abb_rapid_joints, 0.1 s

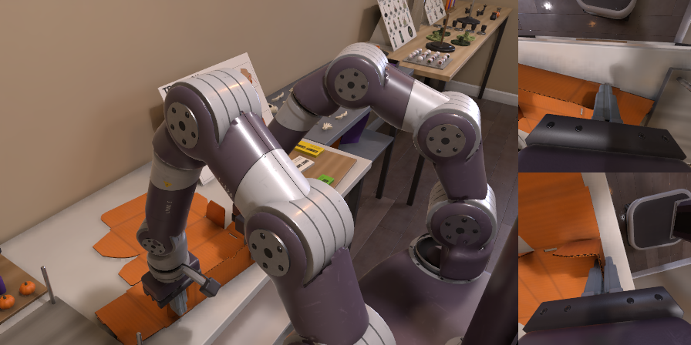R joints -19 22 35 93 0 30 -70, 418 -64 843, 0 0 -100, -100 1 0, 7. L joints 0 28 15 118 31 17 -29, 413 156 849, 9 -15 -99, 1 99 -15, 0. Torso joints 655. Base. Camera -73 502 1526, 55 -64 -53, -74 -67 4
T_ROB_R: MoveAbsJ [-19.3,22.0,34.8,93.1,-0.4,30.0,-69.8], vmax, fine, tool0;
T_ROB_R: g_MoveTo 7.0;
T_ROB_L: MoveAbsJ [-0.1,27.7,14.7,117.7,30.5,16.6,-28.9], vmax, fine, tool0;
T_ROB_L: g_MoveTo 0.0;
Set_torso [654.7];
Set_base [0.0,0.0,0.0];

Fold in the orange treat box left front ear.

T_ROB_R: MoveAbsJ [-19.2,22.1,34.7,93.0,-0.2,30.3,-70.2], vmax, fine, tool0;
T_ROB_R: g_MoveTo 0.0;
T_ROB_L: MoveAbsJ [-0.3,32.9,10.9,111.9,24.7,21.8,-22.7], vmax, fine, tool0;
Set_base [0.1,0.1,0.0];
